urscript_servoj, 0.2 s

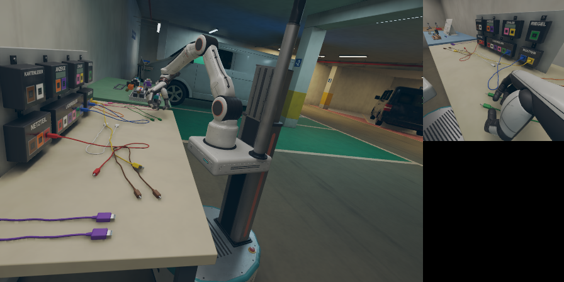R joints 80 36 86 -110 -114 122, 246 -414 903, -17 50 -85, 95 31 -1, 10, tips 24 44 155, 25 89 157, 9 62 105, -14 57 94, -30 56 85. Torso joints 448. Base. Camera 654 871 1210, -50 -81 -31, -86 47 18
servoj([1.3936, 0.6296, 1.5011, -1.9198, -1.9915, 2.1331])
rq_move(235)
set_thumb([0.024, 0.044, 0.155])
set_index([0.025, 0.089, 0.157])
set_middle([0.009, 0.062, 0.105])
set_ring([-0.014, 0.057, 0.094])
set_little([-0.030, 0.056, 0.085])
set_torso([0.448])
set_base([0.000, 0.000, 0.0000])

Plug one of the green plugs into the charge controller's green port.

servoj([1.3813, 0.6208, 1.5665, -1.9529, -1.9157, 2.0724])
rq_move(236)
set_index([0.024, 0.089, 0.156])
set_base([0.000, 0.000, -0.0001])
